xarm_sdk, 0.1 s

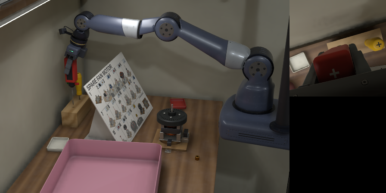R 817 92 245, 35 5 -93, 13 -99 0, 42. Base. Camera -75 1651 912, 31 -86 -41, -94 -34 0
arm.set_servo_cartesian([816.6, 92.1, 245.5, -179.8, -20.9, 7.6])
arm.set_gripper_position(323)
base.move(0.0, 0.0, 0.0)

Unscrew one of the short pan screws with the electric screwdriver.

arm.set_servo_cartesian([803.4, 90.8, 291.3, -180.1, -23.7, 7.7])
arm.set_gripper_position(246)
